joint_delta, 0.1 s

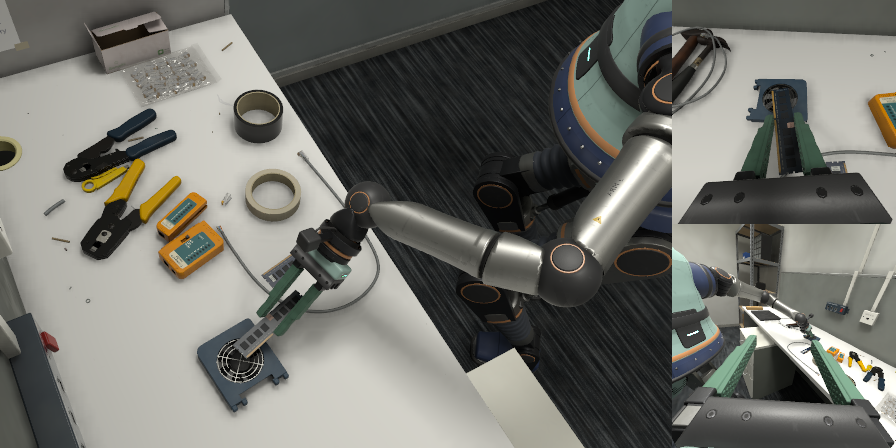R joints 46 32 -18 87 -52 90 -60, 438 -106 315, -22 97 -7, 97 23 4, 80. L joints 55 67 -71 86 -153 71 93, 517 577 57, 39 64 -66, 86 -51 1, 29. Torso joints 276. Camera 403 996 1016, 6 -54 -84, -96 -28 11

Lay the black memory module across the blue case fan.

R499500500499500500499500 L519479495385521422440472
